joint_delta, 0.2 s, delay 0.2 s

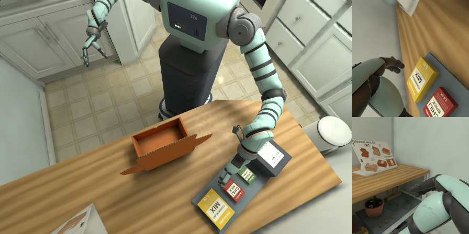R joints -21 63 19 133 73 -36 62, 404 -320 991, 36 65 -67, 93 -27 24, 81, tips 13 -10 103, 18 89 104, 3 90 105. L joints 27 55 6 99 73 -94 18, 538 462 976, 11 30 -95, -97 25 -3, 81, tips 13 27 93, 18 -105 94, 3 -106 95. Torso joints 251. Base. Camera 701 309 1662, -33 -20 -92, -52 85 0

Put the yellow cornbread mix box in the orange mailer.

R499500500500501501499500t500500500 L632433427253399641346500t500500500i500500500m500500500 B500500500
